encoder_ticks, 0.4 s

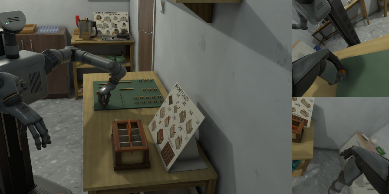R joints 26 65 5 124 63 -98 35, 535 -335 273, 0 0 -100, 100 0 0, 96, tips 17 -13 122, 29 106 123, 6 107 125, -18 107 121. L joints -45 73 35 119 115 -96 -103, 263 443 36, 1 0 -100, 36 93 1, 10, tips 17 -31 123, 25 -59 125, 6 -57 125, -13 -40 63. Torso joints 535. Base. Camera 1363 -1011 879, -45 80 -40, 87 49 2
2344,2792,2102,3457,2762,930,2450,96,17,-13,122,29,106,123,6,107,125,-18,107,121,1539,2881,2443,3408,3356,960,872,10,17,-31,123,25,-59,125,6,-57,125,-13,-40,63,535,0,0,2048

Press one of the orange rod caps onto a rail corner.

2341,2791,2100,3457,2759,933,2449,96,17,-13,122,29,106,124,6,107,125,-18,107,121,1564,2902,2491,3414,3404,924,924,0,18,-40,121,25,-54,123,6,-51,123,-13,-40,59,537,0,0,2048
